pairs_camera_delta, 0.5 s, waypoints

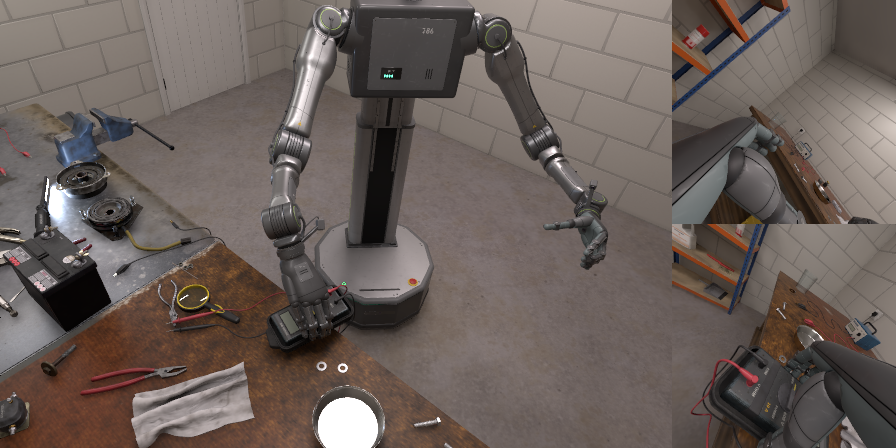R -57 215 1105, -4 75 66, 52 58 -62, 100, tips 18 -1 148, 25 116 149, 5 116 150, -15 115 145, -32 110 128. L 634 44 1242, -92 25 -32, -40 -53 74, 114, tips 18 13 147, 25 -124 148, 5 -124 149, -15 -125 145, -33 -123 122. Camera 1843, 4 -75 -66

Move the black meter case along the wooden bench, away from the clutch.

R: position x=-1 y=+16 z=+14 rotation rx=-0.1 ry=+0.0 rz=+0.0 grip=-15 thumb thumb_x=+0 thumb_y=+41 thumb_z=-2 index index_x=-1 index_y=-25 index_z=+2 middle middle_x=+0 middle_y=-11 middle_z=+0 ring ring_x=+1 ring_y=-5 ring_z=+0 little little_x=-1 little_y=+4 little_z=-2 | L: position x=-1 y=+17 z=+15 rotation rx=-0.1 ry=+0.0 rz=+0.0
